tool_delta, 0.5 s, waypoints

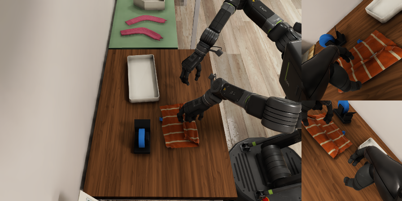R 189 990 1041, 6 99 -12, -88 0 -47, 40, tips 15 20 124, 24 74 125, 6 75 125, -10 41 66, -22 39 60. L 166 1013 820, 0 100 0, 100 0 5, 64, tips 15 -7 124, 24 -86 125, 6 -86 125, -10 -40 66, -21 -39 59. Base. Camera 1078, -1 74 68, 100 1 0

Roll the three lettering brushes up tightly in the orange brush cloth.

R500500499t500500500i500500500m500499500l500500499 L501501509499500498508t500504500i500495500m500495500r500500500l500500500 B500500500
